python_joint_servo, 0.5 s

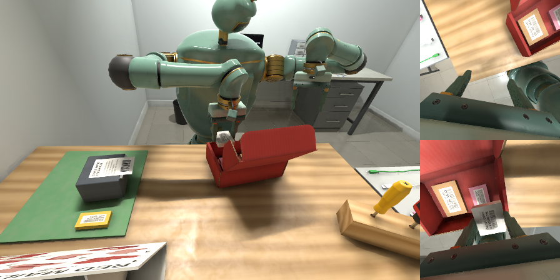R joints 117 17 -90 108 138 -110 116, 441 -20 121, -1 -1 -100, 18 -98 1, 57. L joints 139 75 -89 141 154 -127 79, 370 294 201, 21 5 -98, -55 -82 -16, 80. Torso joints 188. Base. Camera 969 -140 498, -80 11 -59, 10 99 5
right.servo_j([2.050, 0.303, -1.576, 1.883, 2.403, -1.915, 2.020])
right.gripper.move(0.057)
left.servo_j([2.418, 1.303, -1.550, 2.463, 2.691, -2.218, 1.371])
left.gripper.move(0.080)
torso.move(0.188)
base.move(0.000, 0.000, 0.000)

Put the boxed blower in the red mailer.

right.servo_j([2.025, -0.067, -1.592, 1.555, 2.350, -1.863, 2.030])
right.gripper.move(0.043)
left.servo_j([2.419, 1.298, -1.549, 2.463, 2.692, -2.216, 1.374])
